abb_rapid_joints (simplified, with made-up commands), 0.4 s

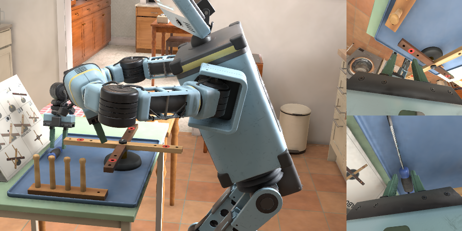R joints 107 9 -95 50 -81 70 -51, 637 -46 37, 0 26 -97, -100 1 0, 35. L joints 125 51 -96 112 116 -91 -95, 403 211 188, -31 -14 -94, 41 -91 1, 42. Torso joints 418. Base. Camera 46 1662 759, 8 -95 -32, -99 -10 4
T_ROB_R: MoveAbsJ [106.5,9.3,-95.1,49.9,-80.9,69.5,-51.3], v10, fine, tool0;
T_ROB_R: g_MoveTo 35.2;
T_ROB_L: MoveAbsJ [124.7,51.3,-95.6,112.1,115.7,-90.9,-95.3], v10, fine, tool0;
T_ROB_L: g_MoveTo 41.6;
Set_torso [418.0];
Set_base [0.0,0.0,0.0];

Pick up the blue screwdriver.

T_ROB_R: MoveAbsJ [105.1,8.7,-95.4,48.6,-81.4,68.3,-52.0], v40, fine, tool0;
Set_base [-0.1,-0.1,0.0];
